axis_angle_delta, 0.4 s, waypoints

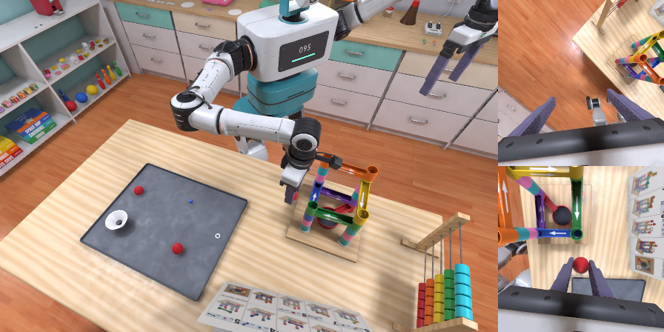R 493 -271 228, -1 0 -100, 49 -87 0, 37. L 496 245 439, 0 0 -100, 0 -100 0, 128. Base. Camera 796 -585 899, -54 30 -78, 50 87 -2

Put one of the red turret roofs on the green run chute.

right position: 4.1 4.5 0.3; rotation: 0.29 -0.42 -0.86 1.7; gripper: 0.0
left position: 0.0 0.0 0.0; rotation: -0.88 0.46 -0.16 0.1
base: 0.0 0.0 0.0
